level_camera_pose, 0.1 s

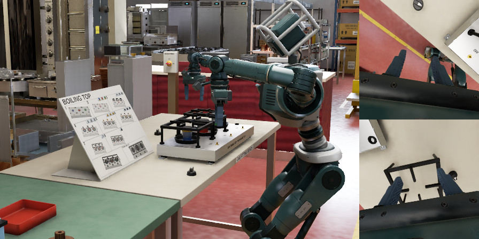R 76 382 2657, 0 100 -3, -90 1 43, 72. L 142 350 1838, 1 100 0, -4 0 100, 53. Base. Camera 1362, 0 18 98, 100 0 0
R519596914500600497410501543072 L536588709501600500496500600053 B500500500

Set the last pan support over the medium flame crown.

R519599927500600500410500544072
